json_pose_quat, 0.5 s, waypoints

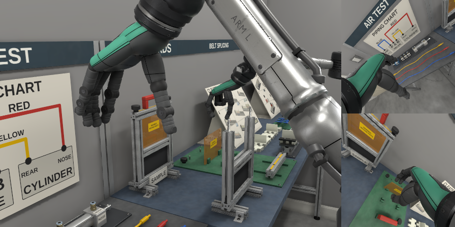R 552 -249 207, 5 0 -100, 100 1 5, 40, tips 15 19 124, 24 74 125, 7 75 125, -10 40 66, -21 39 60. L 380 459 360, 0 0 -100, -100 0 0, 96, tips 15 12 123, 21 -106 124, 4 -106 125, -13 -107 122, -28 -104 102. Base. Camera 105 806 465, 51 -83 -21, -85 -52 -2
{"right": {"position": [0.552, -0.249, 0.207], "rotation": [0.018, 0.703, 0.711, 0.015], "gripper": 0.040, "thumb": [0.015, 0.019, 0.124], "index": [0.024, 0.074, 0.125], "middle": [0.007, 0.075, 0.125], "ring": [-0.010, 0.040, 0.066], "little": [-0.021, 0.039, 0.060]}, "left": {"position": [0.380, 0.459, 0.360], "rotation": [0.001, 0.707, -0.708, 0.000], "gripper": 0.096, "thumb": [0.015, 0.012, 0.123], "index": [0.021, -0.106, 0.124], "middle": [0.004, -0.106, 0.125], "ring": [-0.013, -0.107, 0.122], "little": [-0.028, -0.104, 0.102]}, "base": [0.000, 0.000, 0.000]}

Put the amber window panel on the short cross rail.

{"right": {"position": [0.621, -0.343, 0.145], "rotation": [0.020, 0.704, 0.710, 0.017], "thumb": [0.016, 0.020, 0.124], "ring": [-0.010, 0.040, 0.065]}, "left": {"position": [0.381, 0.459, 0.359]}}
